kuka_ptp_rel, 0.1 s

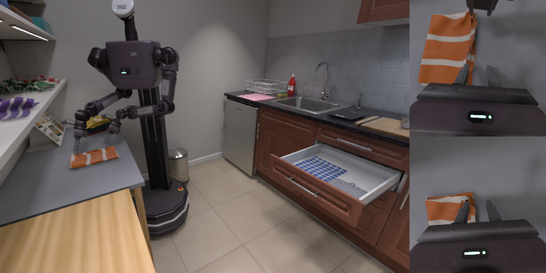R joints -42 -8 23 120 -13 -50 48, 290 -362 827, 41 -18 -89, -78 -58 -24, 40. L joints 8 -4 -108 80 56 -53 -2, 184 -227 828, 52 -39 -76, -78 -58 -24, 40. Torso joints 840. Base. Camera 1304 555 1356, -92 -10 -39, -10 100 -2

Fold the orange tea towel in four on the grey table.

R: PTP_REL {A1 -0.24, A2 -0.35, A3 0.38, A4 1.71, A5 -0.96, A6 -1.29, A7 0.62}
L: PTP_REL {A1 0.74, A2 0.02, A3 -0.46, A4 1.77, A5 1.76, A6 -1.41, A7 -1.59}
